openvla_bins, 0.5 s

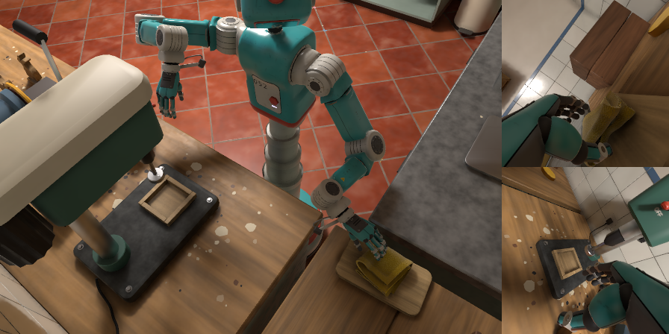R -185 -152 959, 6 57 82, -26 80 -54, 51, tips 9 1 82, 14 62 83, 3 61 82, -8 62 81, -18 61 71. L 272 197 881, 44 81 39, -49 -14 86, 48, tips 10 -2 82, 14 -60 83, 3 -60 83, -8 -60 80, -18 -60 72. Camera 900, -7 -57 -82

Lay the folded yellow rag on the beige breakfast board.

128 128 128 128 128 128 204 128 128 128 128 128 128 128 128 128 128 128 128 128 128 128 115 94 98 149 111 138 247 128 131 128 128 124 128 128 125 128 128 124 128 128 126 126
